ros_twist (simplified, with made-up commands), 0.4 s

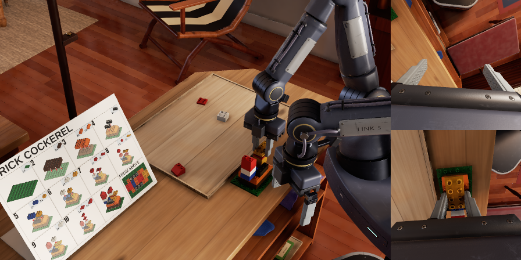R 317 -291 100, -1 2 -100, -51 86 2, 31. L 443 42 268, 0 0 -100, 0 100 0, 110. Base. Camera 929 653 1084, -30 -71 -64, -92 38 1

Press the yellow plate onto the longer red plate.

right_twist: {linear: {x: 0.002, y: 0.000, z: -0.015}, angular: {x: 0.00, y: 0.00, z: 0.00}}
right_gripper: {position: 0.000}
left_twist: {linear: {x: 0.002, y: -0.001, z: -0.001}, angular: {x: 0.00, y: 0.00, z: 0.00}}
left_gripper: {position: 0.110}
cmd_vel: {linear: {x: 0.000, y: 0.000}, angular: {z: 0.000}}
